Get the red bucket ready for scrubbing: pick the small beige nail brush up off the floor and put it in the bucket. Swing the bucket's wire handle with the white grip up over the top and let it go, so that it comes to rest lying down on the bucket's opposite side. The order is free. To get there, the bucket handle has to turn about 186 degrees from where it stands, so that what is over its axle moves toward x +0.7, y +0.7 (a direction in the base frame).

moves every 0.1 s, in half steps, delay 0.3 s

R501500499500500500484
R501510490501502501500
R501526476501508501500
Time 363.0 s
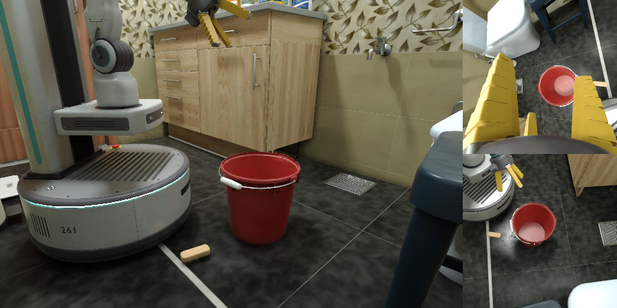C519 R503482455566573483440537429101e405408481

R498546465503512503500
R491562458504514501500
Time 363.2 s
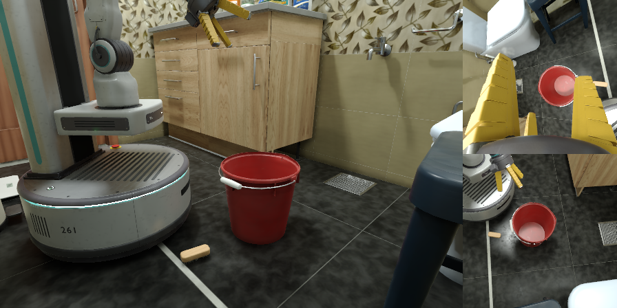C519 R503482455566573483440537429101e405408481

R485576455503516500500
R478588456504518499500
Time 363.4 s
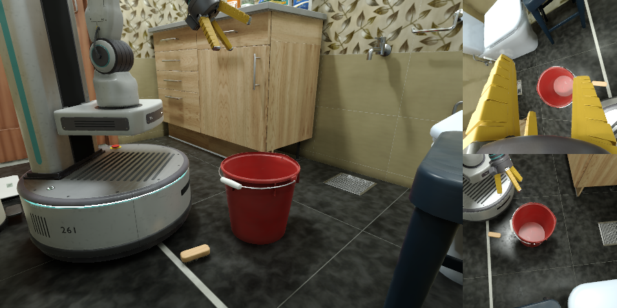C519 R503485452565574481438537431094e407408480

R473594459506518503500
R470596462507518507500
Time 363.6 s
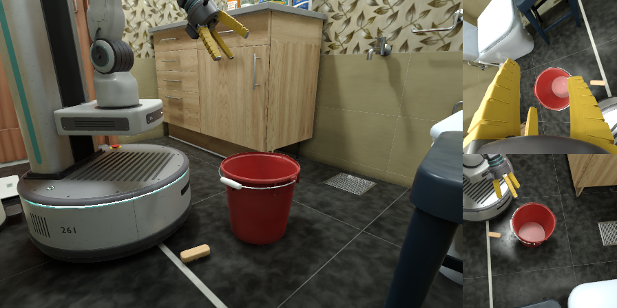C519 R502493448563574479434538435085e411409479

R468598466510518513500
R464598471513518515500
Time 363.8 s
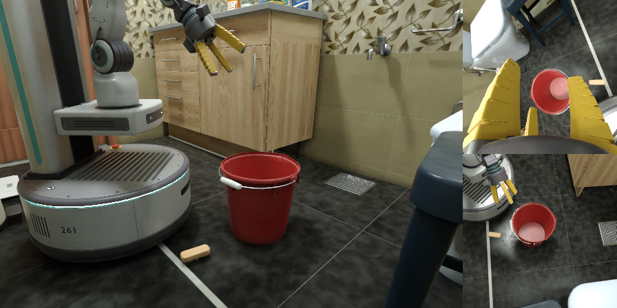C519 R500503443562575476429539441085e417409476

R463598475513516515500
R464598479513516515500
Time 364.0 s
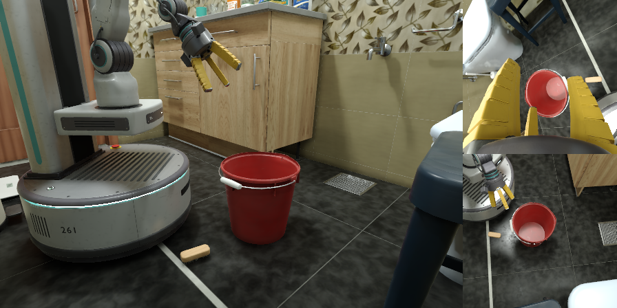C519 R496513440558578474425538447085e425411472

R466598481513516515500
R466600483512516514500
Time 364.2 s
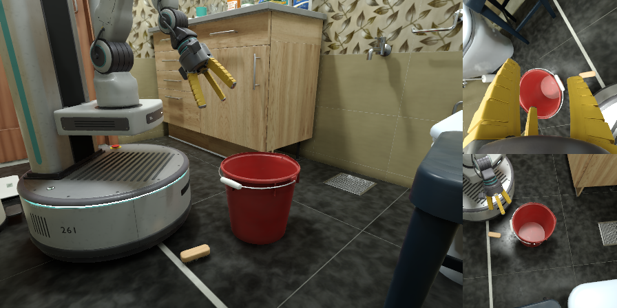C519 R493524437551582475419536454085e432414467

R467600485511516511500
R466600486509516508500
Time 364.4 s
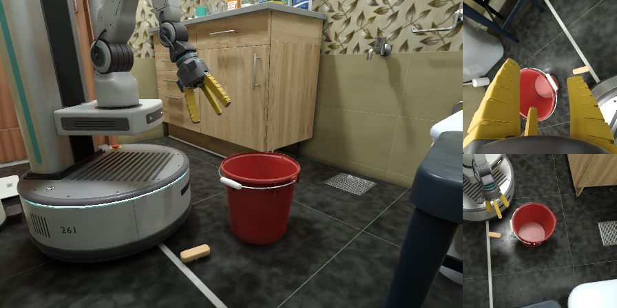C519 R489535435545586476414533460085e440419462

R469600489509514508500
R469600492509514508500
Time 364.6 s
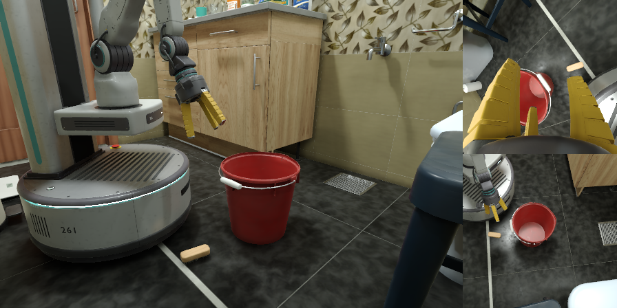C519 R485546434539589477411531467085e448425456

R469600492510514510500
R470600493510514510500
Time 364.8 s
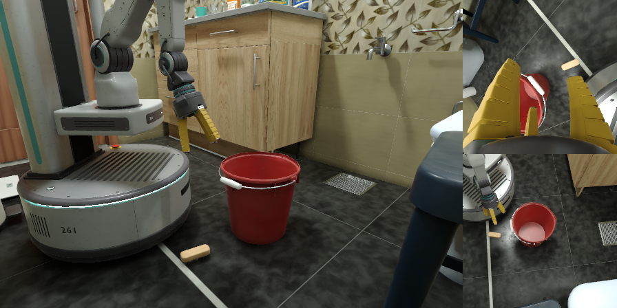C519 R482557433535591478408529473085e456433450

R473600493511514511500
R474600495513514513500
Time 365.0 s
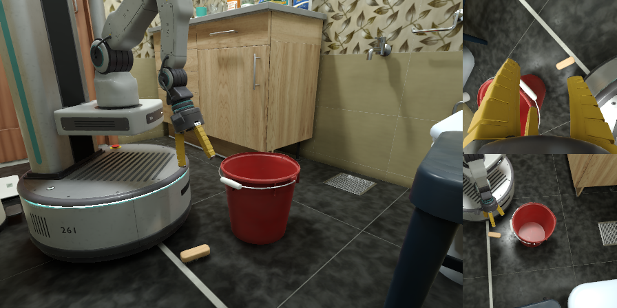C519 R479568432531593480406527479085e462443444

R474600495514514517500
R475600498517512520500
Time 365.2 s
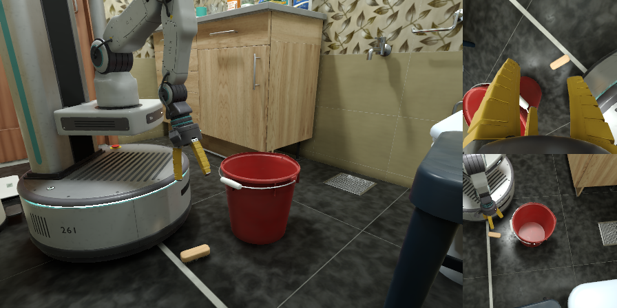C519 R476579431526595482404524485085e466453439

R477594497519510524500
R483586497519510524500
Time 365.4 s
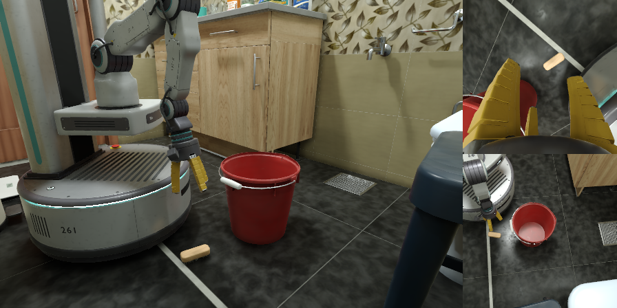C519 R473590431520597486402519492085e469463434

R486578497516508518500
R489572497507506510500
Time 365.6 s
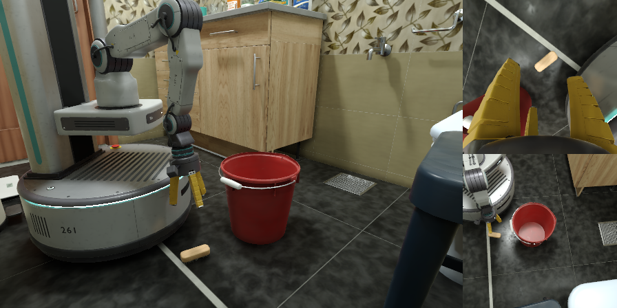C519 R471602431511599491401511497085e470473431

R493552499500506500500
R499528499493504490500
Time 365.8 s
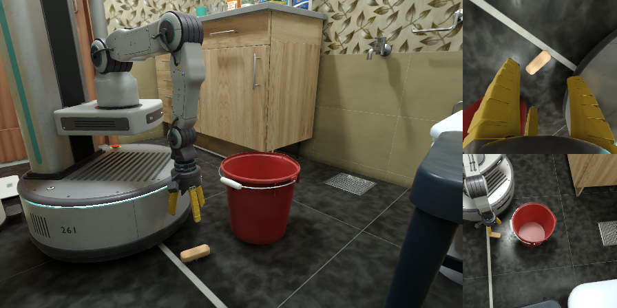C519 R469611430503600498400503501085e471482429

R500512497490500487500
R499508499490500487500
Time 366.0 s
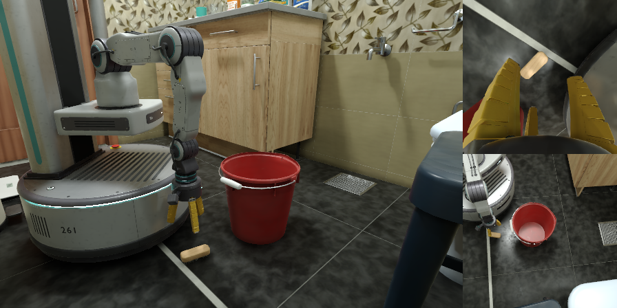C519 R468618430500600500400500503085e471489428

R501506499491500489500
R500504500496500493500
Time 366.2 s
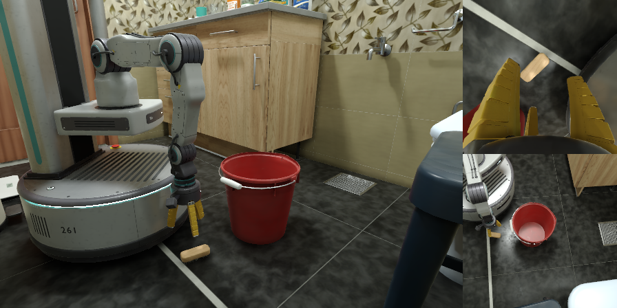C519 R468620430504600497400504505085e471493428

R500502500497500497500
hold
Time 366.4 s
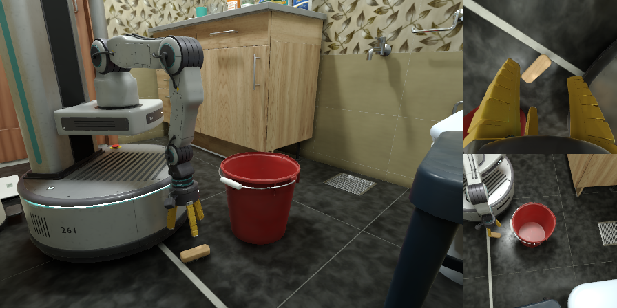C519 R468621430508599493400509504085e470495427

hold
R500504500
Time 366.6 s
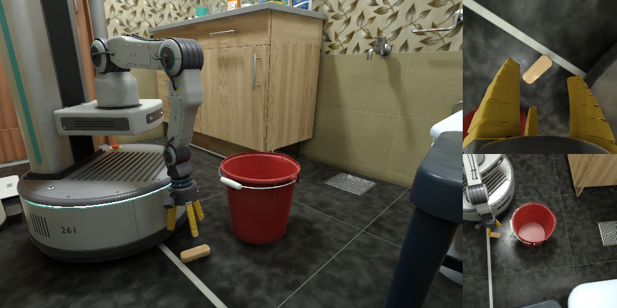C519 R468622430510599492401511504085e470496427

R504520501
R507538501
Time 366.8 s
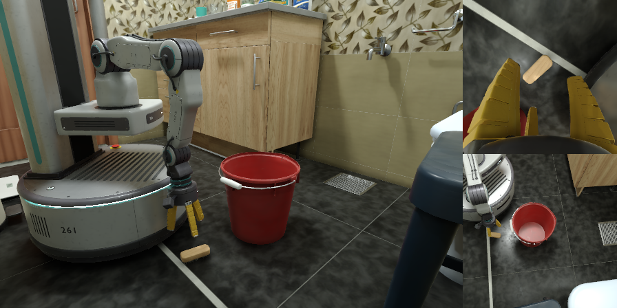C519 R468622430511599491401511504085e470496427

R510552501
R513560501
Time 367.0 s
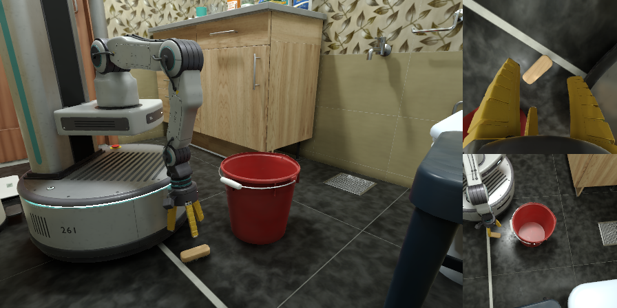C519 R468623430511599491401511504085e470496427

R511562500500498500500
R508558500
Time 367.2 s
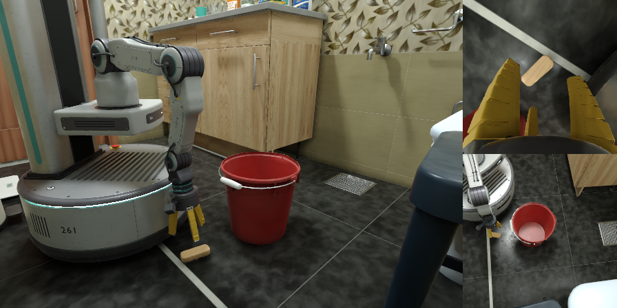C519 R469628430511599492401511504085e471500428

R507548498
R506540497
